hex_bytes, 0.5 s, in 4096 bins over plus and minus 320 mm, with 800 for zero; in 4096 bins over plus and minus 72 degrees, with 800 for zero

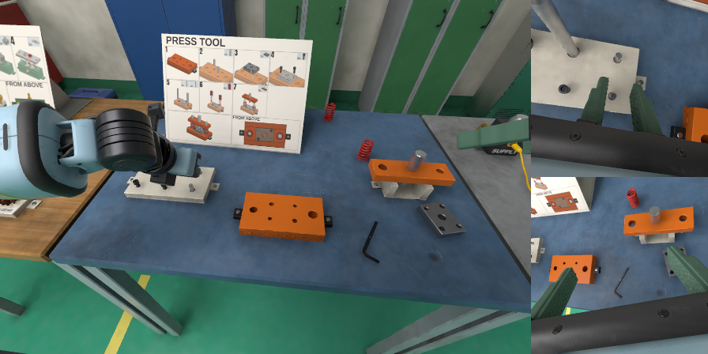R 314 190 248, -24 72 65, 97 19 15, 110. L -177 375 385, 9 83 56, 99 0 -16, 28. Base. Head 7 46. Camera 456, 0 72 70, 100 0 0

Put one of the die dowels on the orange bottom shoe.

7289758D75CC746925000800800800800800800BFA800800800800800
